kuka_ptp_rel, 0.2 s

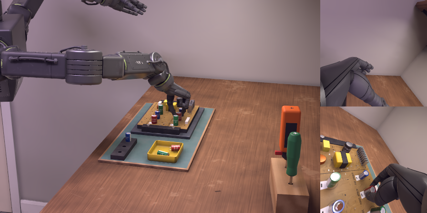R joints 96 34 -106 90 64 -49 52, 625 -101 876, 3 0 -100, 96 29 3, 5, tips 13 27 104, 13 50 105, 6 38 53, -8 36 47, -18 35 43. L joints 155 54 -134 130 -123 76 -9, 528 241 1156, 83 -33 -45, -34 -94 7, 81, tips 13 10 103, 18 -89 104, 3 -89 105, -11 -90 102, -24 -88 86. Torso joints 632. Camera 402 -1690 1480, 10 94 -34, 99 -10 0

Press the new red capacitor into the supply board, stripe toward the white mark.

R: PTP_REL {A1 -0.38, A2 -0.25, A3 -0.26, A4 -0.29, A5 -0.39, A6 0.39, A7 0.30}
R: GRIP(0.0)
R: SET_index({index_x 0.0, index_y -1.1, index_z -1.1})
L: PTP_REL {A1 -0.12, A2 -0.08, A3 -0.01, A4 -0.14, A5 -0.03, A6 -0.09, A7 0.00}
